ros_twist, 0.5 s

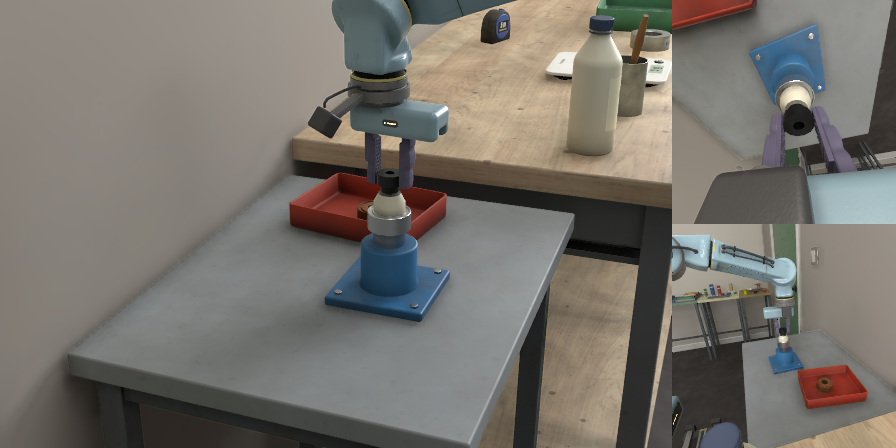R 623 198 152, 0 -1 -100, -99 11 0, 28. Camera 262 1191 555, 35 -84 -41, -92 -38 -1

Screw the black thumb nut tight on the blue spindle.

twist: {linear: {x: -0.017, y: -0.020, z: 0.000}, angular: {x: 0.00, y: -0.02, z: -1.95}}
gripper: {position: 0.023}
